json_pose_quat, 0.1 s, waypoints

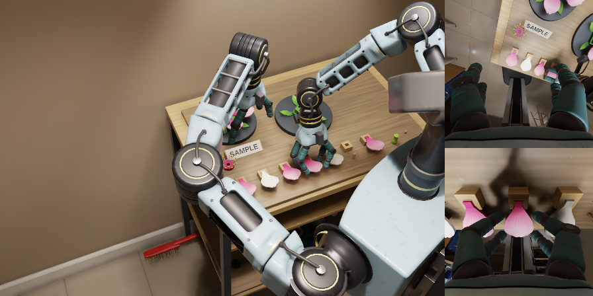R 376 -182 51, -32 12 -94, -35 -94 0, 44, tips 19 -31 131, 19 30 131, -19 29 131, -19 -30 131. L 487 -20 255, 0 0 -100, 0 -100 0, 112, tips 19 66 131, 19 -66 131, -19 -66 131, -19 66 131. Base. Camera -89 569 1132, 48 -43 -76, -67 -74 -1
{"right": {"position": [0.376, -0.182, 0.051], "rotation": [0.031, -0.969, 0.174, 0.170], "gripper": 0.044, "thumb": [0.019, -0.031, 0.131], "index": [0.019, 0.030, 0.131], "middle": [-0.019, 0.029, 0.131], "ring": [-0.019, -0.030, 0.131]}, "left": {"position": [0.487, -0.020, 0.255], "rotation": [0.001, -1.000, 0.000, 0.001], "gripper": 0.112, "thumb": [0.019, 0.066, 0.131], "index": [0.019, -0.066, 0.131], "middle": [-0.019, -0.066, 0.131], "ring": [-0.019, 0.066, 0.131]}, "base": [0.000, 0.000, 0.000]}

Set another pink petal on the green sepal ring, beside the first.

{"right": {"gripper": 0.042, "thumb": [0.019, -0.028, 0.131], "index": [0.019, 0.027, 0.131], "middle": [-0.019, 0.027, 0.131], "ring": [-0.019, -0.028, 0.131]}, "left": {"position": [0.487, -0.021, 0.255], "rotation": [0.000, -1.000, 0.000, 0.000]}}
